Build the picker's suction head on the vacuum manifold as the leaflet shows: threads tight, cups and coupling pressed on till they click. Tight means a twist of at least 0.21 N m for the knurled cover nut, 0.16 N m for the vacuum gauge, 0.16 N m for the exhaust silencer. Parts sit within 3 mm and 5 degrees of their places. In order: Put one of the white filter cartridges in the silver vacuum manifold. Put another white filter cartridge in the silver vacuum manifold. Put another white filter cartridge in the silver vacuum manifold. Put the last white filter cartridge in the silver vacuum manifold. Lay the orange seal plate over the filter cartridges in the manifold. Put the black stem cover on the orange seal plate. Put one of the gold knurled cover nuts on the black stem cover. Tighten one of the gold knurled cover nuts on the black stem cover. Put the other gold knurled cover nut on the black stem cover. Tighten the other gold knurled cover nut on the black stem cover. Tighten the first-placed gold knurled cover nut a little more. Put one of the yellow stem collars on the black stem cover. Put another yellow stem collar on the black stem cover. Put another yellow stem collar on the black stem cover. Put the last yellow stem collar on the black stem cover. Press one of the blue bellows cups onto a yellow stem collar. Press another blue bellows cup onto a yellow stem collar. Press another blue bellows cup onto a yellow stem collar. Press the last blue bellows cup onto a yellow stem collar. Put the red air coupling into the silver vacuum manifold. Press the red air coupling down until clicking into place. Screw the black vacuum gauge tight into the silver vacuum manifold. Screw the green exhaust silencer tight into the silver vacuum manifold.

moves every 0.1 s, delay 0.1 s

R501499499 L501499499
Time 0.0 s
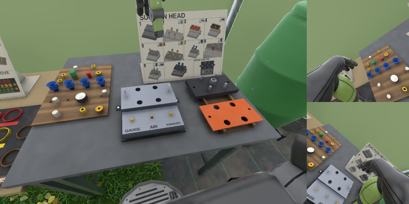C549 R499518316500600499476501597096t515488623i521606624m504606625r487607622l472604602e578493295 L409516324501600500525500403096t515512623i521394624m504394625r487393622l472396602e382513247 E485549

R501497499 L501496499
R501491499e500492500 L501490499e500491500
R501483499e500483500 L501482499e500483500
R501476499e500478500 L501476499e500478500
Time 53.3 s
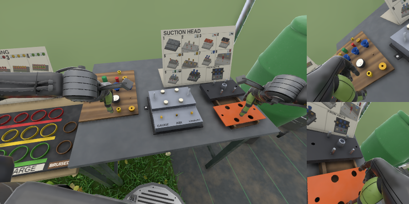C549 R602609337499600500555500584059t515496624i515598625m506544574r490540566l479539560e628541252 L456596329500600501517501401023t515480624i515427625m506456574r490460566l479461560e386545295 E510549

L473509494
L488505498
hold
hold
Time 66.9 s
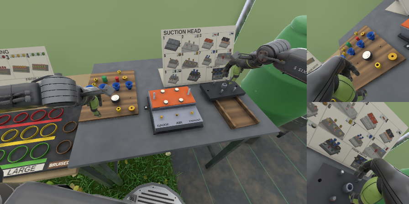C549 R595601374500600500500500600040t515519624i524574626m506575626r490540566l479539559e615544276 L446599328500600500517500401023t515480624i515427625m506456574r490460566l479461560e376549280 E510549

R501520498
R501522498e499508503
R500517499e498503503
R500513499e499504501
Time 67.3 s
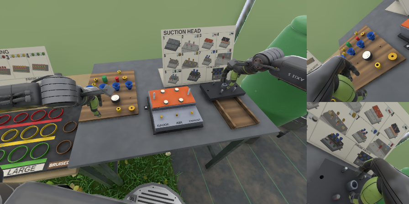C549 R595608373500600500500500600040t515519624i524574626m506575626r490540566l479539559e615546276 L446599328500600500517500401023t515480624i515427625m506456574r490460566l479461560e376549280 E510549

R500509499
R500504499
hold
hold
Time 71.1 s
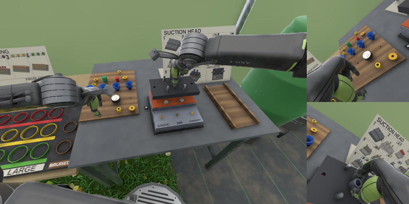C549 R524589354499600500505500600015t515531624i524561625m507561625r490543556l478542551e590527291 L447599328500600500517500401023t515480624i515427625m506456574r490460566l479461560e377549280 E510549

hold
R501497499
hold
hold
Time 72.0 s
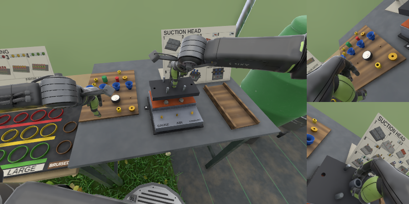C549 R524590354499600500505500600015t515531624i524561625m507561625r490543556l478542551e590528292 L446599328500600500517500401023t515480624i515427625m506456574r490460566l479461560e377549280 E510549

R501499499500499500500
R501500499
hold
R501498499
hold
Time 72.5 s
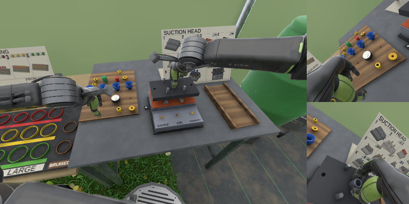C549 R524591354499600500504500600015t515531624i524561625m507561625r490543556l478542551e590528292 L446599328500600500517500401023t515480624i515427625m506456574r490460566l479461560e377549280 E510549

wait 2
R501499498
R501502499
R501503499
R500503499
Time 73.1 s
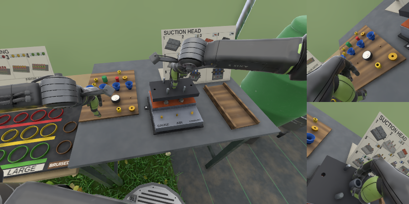C549 R524592355499600500504500600015t515531624i524561625m507561625r490543556l478542551e590529292 L446599328500600500517500401023t515480624i515427625m506456574r490460566l479461560e377549280 E510549

R500503498
R501502498
R501502499
R501503499
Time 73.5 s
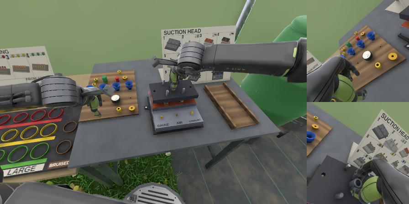C549 R524594354499600500504500600015t515531624i524561625m507561625r490543556l478542551e590530292 L446599328500600500517500401023t515480624i515427625m506456574r490460566l479461560e377549280 E510549

R501503499
R501503499
R500503499
R500503499
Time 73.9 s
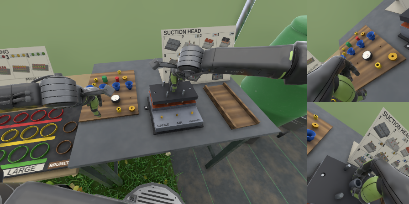C549 R524597355499600500504500600015t515531624i524561625m507561625r490543556l478542551e590532293 L446599328500600500517500401023t515480624i515427625m506456574r490460566l479461560e377549280 E510549

R501502499
R501502499
R501503499
R501503499
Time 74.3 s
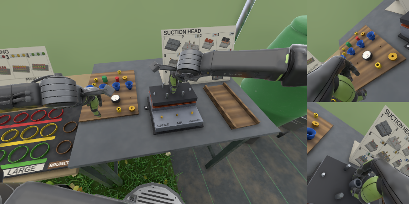C549 R524599355499600500504500600015t515531624i524561625m507561625r490543556l478542551e589533293 L446599328500600500517500401023t515480624i515427625m506456574r490460566l479461560e377549280 E510549

R501503499
R501502499
R500501499
hold
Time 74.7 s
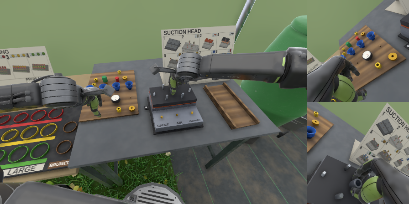C549 R524601355499600500504500600015t515531624i524561625m507561625r490543556l478542551e589534294 L446599328500600500517500401023t515480624i515427625m506456574r490460566l479461560e377549280 E510549

R501497499
hold
hold
hold
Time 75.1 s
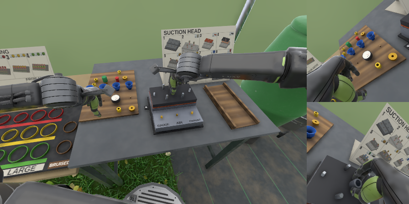C549 R524601355499600500504500600015t515530624i524561625m507561625r490543556l478542551e589534294 L446599328500600500517500401023t515480624i515427625m506456574r490460566l479461560e377549280 E510549

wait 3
Lt500502501i500497501m500500502
Lt500510502i501489502m499498516
Lt500521501i505477501m498481539
R500498499 Lt500527498i507474498m499459545
Lt500522497i506481497m500448531
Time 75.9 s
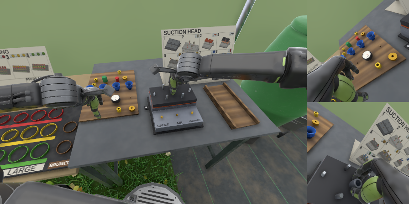C549 R524601355499600500504500600015t515531624i524561625m507561625r490543556l478542551e589534294 L446599328500600500517500401042t515490626i517414628m505454594r490460566l479461560e377549280 E510549

Li504490497m502461512
Lm502475501
Li501499500
hold
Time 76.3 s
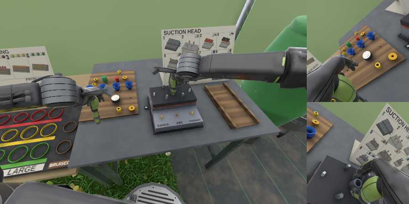C549 R524601355499600500504500600015t515531624i524561625m507561625r490543556l478542551e589534294 L446599328500600500517500401096t515512623i523397625m506399626r490460566l479461560e377549280 E510549

hold
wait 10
R501499499t502514496i499493498m499493497 Lt500496501i500504501m500504500
Rt499500500i500499500m500499500
Rt500498500i500502500m500502500
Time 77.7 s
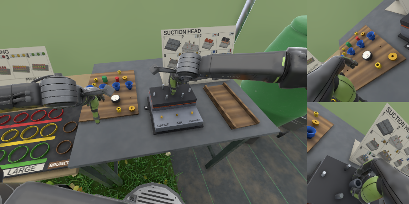C549 R524601355499600500504500600016t515530624i524561625m507561625r490543556l478542551e589534294 L446599328500600500517500401096t515511623i524395625m507395625r490460566l479461560e377549280 E510549

Rt500496500i500504500m500504500
Rt500491499i500511499m500511499r500499502l500499501
Ri500510500m500511500r500496503l501497503
Rt500496500m500506500r500499505l501498505
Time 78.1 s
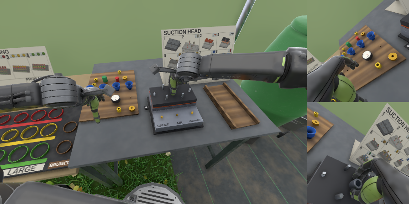C549 R524601355499600500504500600026t515525624i524566625m507567625r490543556l478542551e589534294 L446599328500600500517500401095t515508624i524398625m507397625r490460566l479461560e377549280 E510549

Ri499502500r500499503
Rr500501505l500500502e502509501
Rl500500502e506524502
Re506536503
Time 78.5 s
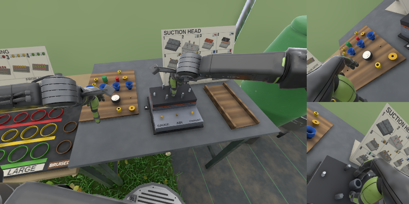C549 R524601355499600500504500600037t515521624i524573625m507573625r490541562l479539556e590535294 L447599328500600500517500401095t515508624i524398625m507397625r490460566l479461560e377549280 E510549

R501499499501499500500r500500502l500500502e505538502
Rl500500502e502537501
Re499538500
Rr500499501l501500501e495540500
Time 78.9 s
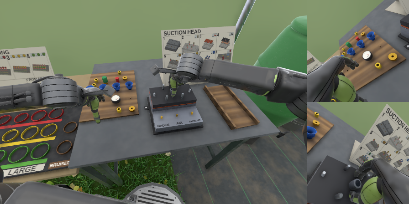C549 R524601355499600501503499600037t515521624i523573625m507573625r490541565l478539558e592551294 L447599328500600500517500401095t515508624i524398625m507397625r490460566l479461560e377549280 E510549

Re493535499
R501501499e491537498
Re487536498
Re485535497
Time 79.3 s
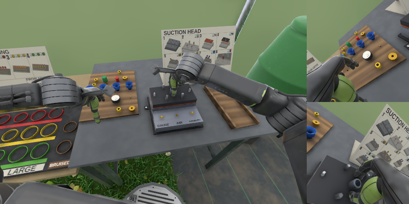C549 R524601355499600500503500600037t515521624i523573625m507573625r490540566l479539559e590568294 L446599328500600500517500401095t515508624i524398625m507397625r490460566l479461560e377549280 E510549

Re482533496
R501495499e485524497 L504500501t500488500i500512500m500511500
R501485499e490505502 L511502505t500486500i500513500m500513500
R507478496e502494502 L519505510t500488500i500511500m500513500
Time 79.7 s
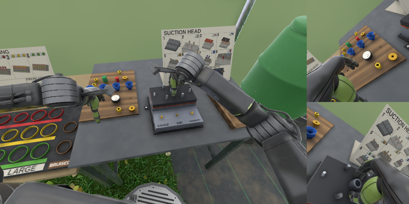C549 R524601355499600500503500600037t515521624i523573625m507573625r490540566l479539559e584581292 L447599328500600500517500401089t515505624i523402626m507400625r490460566l479461560e377549281 E510549

R520476491501501503500e516493496 L526507515t500488500i500511500m500512500
R533481485500501506500e528500487 L532509518t500486500i500512500m500512500
R543490480500501508500e537508476 L536509520t500487500i500511500m500512500
R547498478501500511500e543514466 L536509519t500498500i500500499m500501500
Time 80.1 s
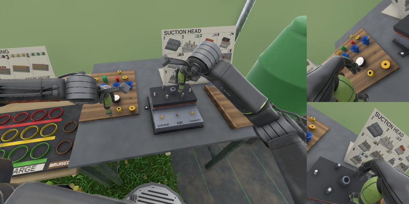C549 R532592351495600501504499600037t515521624i523573625m507573625r490540566l479539559e590580290 L458603334500600500517500401054t515487624i523419626m507418625r490460566l479461560e387548294 E510549

R548501478501500513500e543516459 L532509517t500494499i500502499m500503499r500500498l500500499
R547503478500501514500 L526507514t500502500i500501500m500501500r499500500l501500500
R548504478501501515500 L520505512t500495499i500505500m500504499r500500499l500500499
R548506479501501516500 L513503507t500499501i500502501m500502501r500500501l500500501
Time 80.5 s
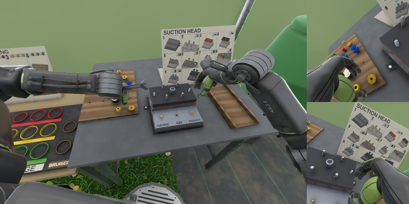C549 R551592342477597502505499600037t515521624i523573625m507573625r490540566l479539559e608586272 L471607342500600500517500401042t515480624i523423625m507423625r490460565l479461559e399549307 E510549

R547507479500501516500e529506442 L506500502t500497500i500501500m500501500l500500501
R547507479501501516500e523503442 L501499500t500491499i500504500m500504500r500500498l500500498
R547508479501501516500e520498443 Lt500501500i500502500m500501500r499500500l501500500
R547508479501501515500e515495447 Lr500500501
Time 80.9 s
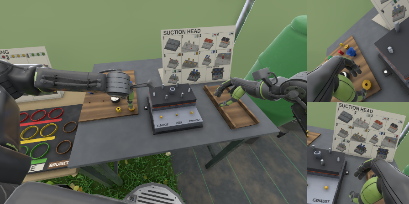C549 R571595333454589504507499600037t515521624i523573625m507573625r490540566l479539559e621589246 L475608345500600500517500401035t515477624i523426625m507426625r490460566l478461559e402550310 E510549

R546508479501501514500e509495454 Ll500500501
R546509479500501512500e504497461
R545510480500501511500
R540509481500500509500
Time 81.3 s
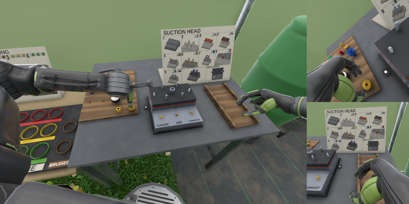C549 R591599324436577507509499600037t515521624i523573625m507573625r490540566l479539559e626587225 L475608345500600500517500401038t515480624i523427625m507426625r490460566l478461560e402550310 E510549

R533508484500500505500
R522505489500500502500
R509502494
hold
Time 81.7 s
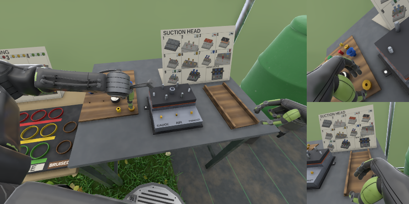C549 R606602318429571508510499600037t515521624i523573625m507573625r490540566l479539559e625588218 L475608345500600500517500401038t515480624i523427625m507426625r490460566l478461560e402550310 E510549

R498499499500500500500
hold
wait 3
R497498499
L499500499
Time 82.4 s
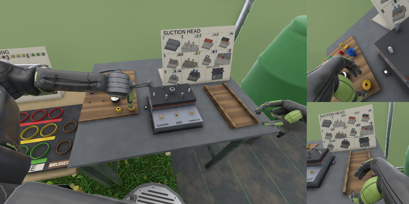C549 R606602317429570507510499600037t515521624i523573625m507573625r490540566l479539559e625588218 L475608345500600500517500401038t515480624i523427625m507426625r490460566l478461560e402550310 E510549

hold
hold
L498510499
L498520500
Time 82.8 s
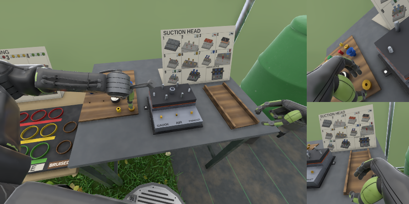C549 R606602317429570507510499600037t515521624i523573625m507573625r490540566l479539559e625588218 L475609345500600500517500401038t515480624i523427625m507426625r490460566l478461560e402550310 E510549

R498499500 L498520500
L498517499
L499513499
L499509499
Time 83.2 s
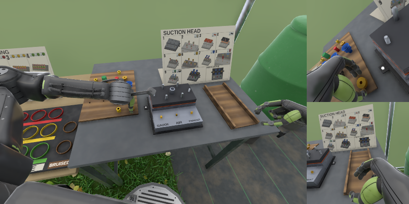C549 R605602317429570507510499600037t515521624i523573625m507573625r490540566l479539559e625588218 L474618345500600500517500401038t515480624i523427625m507426625r490460566l478461560e403555310 E510549

L499504499
hold
hold
Lt500494500i500505500m500504500
hold
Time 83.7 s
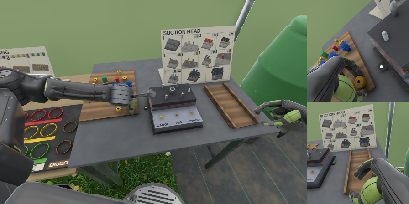C549 R605602317429570507510499600037t515521624i523573625m507573625r490540566l479539559e625588218 L474619345500600500517500401038t515480624i523427625m507426625r490460566l478461560e403556310 E510549

Lt500495500i500505500m500505500
Lt500496500i500505500m500505500
Lt500496500i500505500m500504500
Lt500498500i500505500m500505500
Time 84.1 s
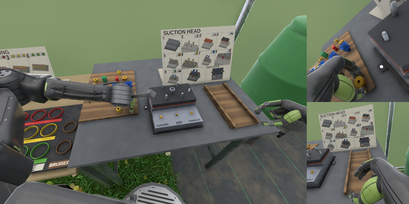C549 R605602317429570507510499600037t515521624i523573625m507573625r490540566l479539559e625588218 L474619345500600500517500401025t515474625i524434626m507433625r490460566l478461560e403556310 E510549

Li500501500m499500500
Lt500492498i499504499m500502499r500500499l501500499
Lt501485496i499506498m500505498r500500497l501500497
Lt502482494i499509497m500508497
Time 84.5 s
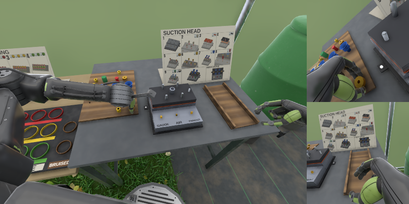C549 R605602317429570507510499600037t515521624i523573625m507573625r490540566l479539559e625588218 L474619345500600500517500401023t515473625i524435626m506434625r490460566l479461559e403556310 E510549

L499498499t502483495r500500497l501500497
L500490500t502483495i499510497m499509497r500500497l501500497e501492501
L502481500r500500497
L509472501r500500497l500500498
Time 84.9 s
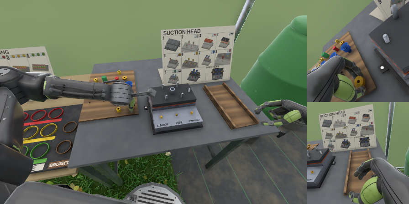C549 R606602317429570507510499600037t515521624i523573625m507573625r490540566l479539559e625588218 L475617345500600500517500401021t515471624i524436625m506434625r490460562l479461555e403555310 E510549

L517466503
L525463506r500499497l500499498
L531464508e530481515
L535467508e535481515
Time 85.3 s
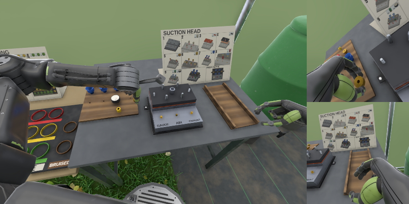C549 R605602317429570507510499600037t515521624i523573625m507573625r490540566l479539559e625588218 L484603347500600500517500401021t515471624i524436625m506435625r491460558l479460553e409549314 E510549

L537471508m500508497r499499498l500499499e538485514
L533480507e535490511
L527489506e529495508
L515501503i498509497r500498499l500499499e516499504
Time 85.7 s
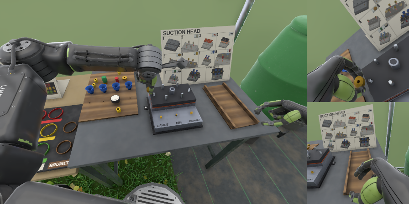C549 R605602317429570507510499600037t515521624i523573625m507573625r490540566l479539559e624588218 L499592351500600500517500401021t515471624i524436625m506435625r490459557l479459551e424542320 E510549

L505507501e507503502
L499506500
R499498499 L499501500
hold
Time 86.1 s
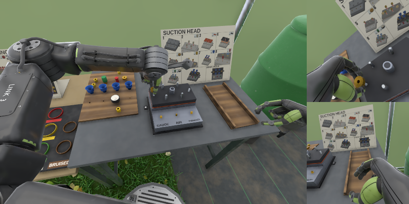C549 R605602317429570507510499600037t515521624i523573625m507573625r490540566l479539559e625588218 L502594352500600500517500401021t515471624i524436625m506435625r490457556l478458551e428542321 E510549

hold
hold
L499500499
L499501499
L499503499
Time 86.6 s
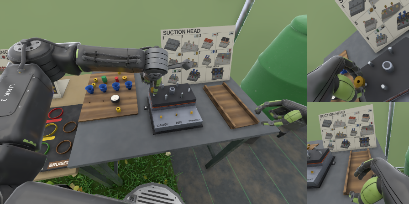C549 R605602317429570507510499600037t515521624i523573625m507573625r490540566l479539559e625588218 L502595352500600500517500401021t515471624i524436625m506435625r490457556l478458551e428543321 E510549

L499504499
L499504499
L499504499
L499504499
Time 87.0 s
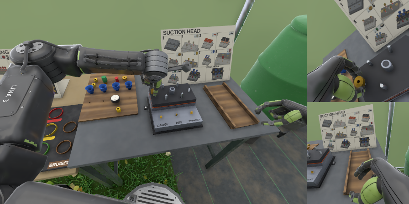C549 R605602317429570507510499600037t515521624i523573625m507573625r490540566l479539559e625588218 L502597351500600500517500401021t515471624i524436625m506435625r490457556l478458551e428544321 E510549

L499504499
L499505499
L499504499
L499502499
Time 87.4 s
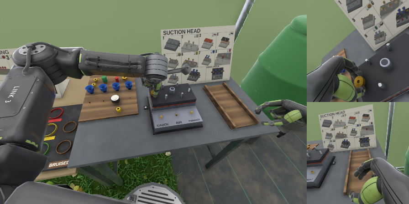C549 R605602317429570507510499600037t515521624i523573625m507573625r490540566l479539559e625588218 L502599351500600500517500401021t515471624i524437625m506435625r490457556l478458551e428545321 E510549

hold
hold
L499499500
hold
hold
hold
L499499499
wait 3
Lt501488497i499506498m500506498
Lt500497499i500502499m500502499
Lt500501500i500499500m500499500
Lt500503500i500497500m500497500
Lt500504500i500496500m500496500
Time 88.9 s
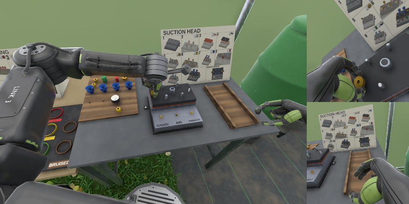C549 R605602317429570507510499600037t515521624i523573625m507573625r490540566l479539559e625588218 L502599351500600500517500401024t515473624i524435625m506434625r490457556l478458551e429545321 E510549

hold
Li500497500r500502502l500501502
Lr500501504l500501503
L500499502r500503505l501502506
